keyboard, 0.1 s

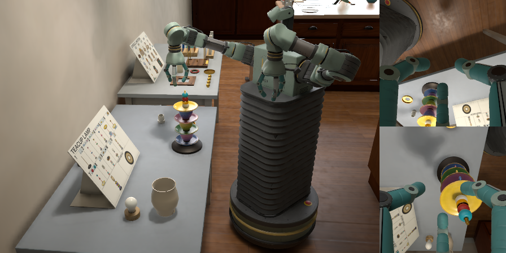R -85 631 1690, 0 100 0, 81 0 -59, 57, tips 0 -37 146, 32 18 146, -32 18 147. L 312 575 1348, 0 100 0, 6 0 -100, 41, tips 0 28 146, 25 -15 146, -25 -15 146. Base. Camera 1704, -1 47 89, 100 3 0

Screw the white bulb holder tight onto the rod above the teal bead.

R> a5 f10 w7 L> x1
